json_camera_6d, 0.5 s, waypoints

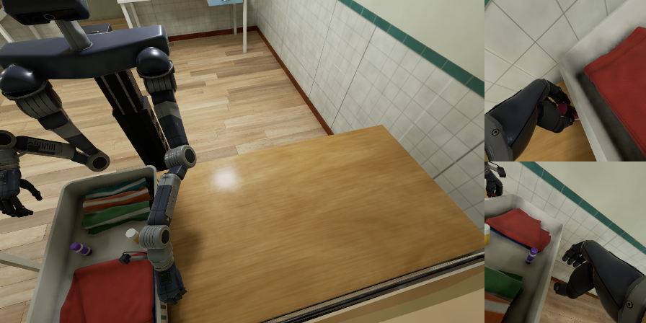R -745 154 767, 16 75 65, 16 63 -76, 50, tips 15 14 124, 21 79 125, 4 79 125, -12 79 122, -28 81 109. L -242 437 739, 1 59 81, -26 -78 57, 21, tips 15 -28 124, 21 -63 125, 4 -64 126, -13 -57 122, -28 -59 109. Base. Camera 1733, -1 -59 -80
{"right": {"position": [-0.745, 0.154, 0.767], "rotation": [0.974, -0.223, 0.023, 0.162, 0.627, -0.762], "gripper": 0.050, "thumb": [0.015, 0.014, 0.124], "index": [0.021, 0.079, 0.125], "middle": [0.004, 0.079, 0.125], "ring": [-0.012, 0.079, 0.122], "little": [-0.028, 0.081, 0.109]}, "left": {"position": [-0.242, 0.437, 0.739], "rotation": [-0.965, 0.215, -0.149, -0.261, -0.778, 0.572], "gripper": 0.021, "thumb": [0.015, -0.028, 0.124], "index": [0.021, -0.063, 0.125], "middle": [0.004, -0.064, 0.126], "ring": [-0.013, -0.057, 0.122], "little": [-0.028, -0.059, 0.109]}, "base": [0.000, 0.000, 0.000]}

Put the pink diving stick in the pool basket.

{"right": {"position": [-0.745, 0.154, 0.767], "rotation": [0.975, -0.222, 0.021, 0.159, 0.627, -0.762], "gripper": 0.050, "thumb": [0.015, 0.014, 0.124], "index": [0.021, 0.079, 0.125], "middle": [0.004, 0.079, 0.125], "ring": [-0.012, 0.079, 0.122], "little": [-0.028, 0.081, 0.109]}, "left": {"position": [-0.240, 0.412, 0.712], "rotation": [-0.965, 0.217, -0.145, -0.261, -0.772, 0.580], "gripper": 0.006, "thumb": [0.016, -0.038, 0.122], "index": [0.020, -0.056, 0.124], "middle": [0.004, -0.059, 0.124], "ring": [-0.013, -0.058, 0.122], "little": [-0.028, -0.060, 0.109]}, "base": [0.000, 0.000, 0.000]}
